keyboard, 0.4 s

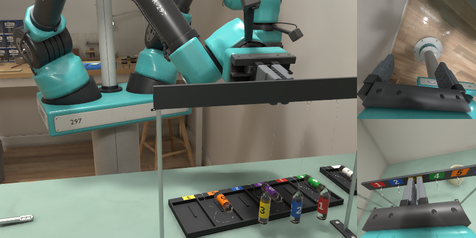R 135 98 436, 17 20 -96, -98 0 -18, 6. L 226 147 911, 0 100 0, -88 0 -47, 94. Camera 329, 0 31 95, 100 1 0

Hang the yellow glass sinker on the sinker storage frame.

R> z7
